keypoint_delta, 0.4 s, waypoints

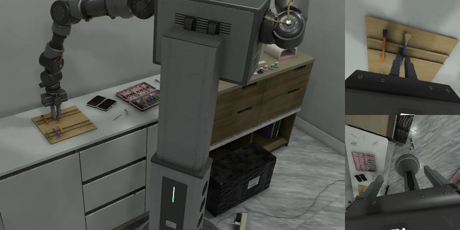R 312 556 1660, 0 100 0, 91 0 -41, 110. L -500 1023 1538, 0 100 0, 80 0 60, 13. Base. Camera 1828, 3 54 84, 100 -6 0

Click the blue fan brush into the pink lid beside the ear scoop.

R500500500 L500506499503500503496500497 B500500500
